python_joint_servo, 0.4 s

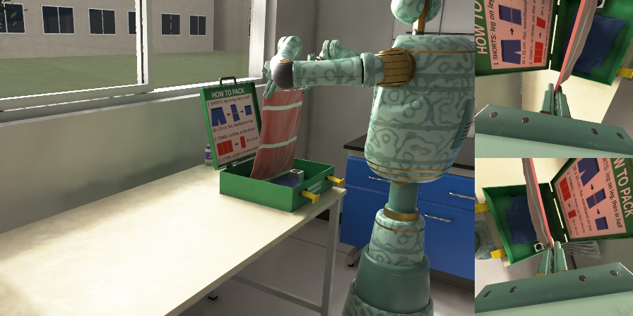R joints 74 44 -62 109 98 -97 0, 512 -158 438, 44 28 -86, 90 -7 43, 3. L joints 83 29 -71 99 99 -114 8, 534 110 442, 44 -3 -90, -89 7 -44, 3. Torso joints 524. Base. Camera -403 1665 684, 55 -79 -27, -82 -57 3
right.servo_j([1.289, 0.772, -1.077, 1.909, 1.715, -1.698, -0.005])
right.gripper.move(0.003)
left.servo_j([1.451, 0.498, -1.246, 1.732, 1.730, -1.991, 0.144])
left.gripper.move(0.003)
torso.move(0.524)
base.move(0.000, 0.000, 0.000)

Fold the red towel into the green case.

right.servo_j([1.278, 0.782, -1.083, 1.936, 1.708, -1.695, 0.008])
right.gripper.move(0.000)
left.servo_j([1.441, 0.515, -1.259, 1.778, 1.725, -1.993, 0.183])
left.gripper.move(0.000)
